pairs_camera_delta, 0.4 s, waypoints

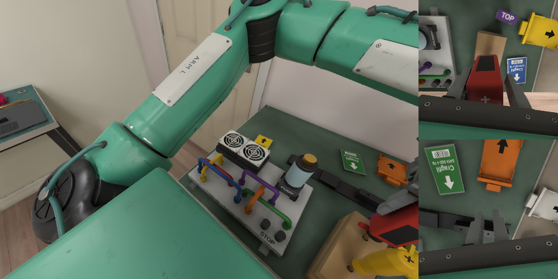R 580 77 423, 0 70 71, 94 24 -24, 16. L 346 146 265, 0 70 72, 61 56 -55, 58. Base. Camera 472, 0 -70 -71

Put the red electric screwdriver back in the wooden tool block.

R: position x=-1 y=+0 z=+0 rotation rx=-0.1 ry=-0.4 rz=+0.4 | L: position x=-2 y=-40 z=-40 rotation rx=-0.6 ry=+0.1 rz=+0.3 | base forward=+0 left=+0 turn_left=+0.0
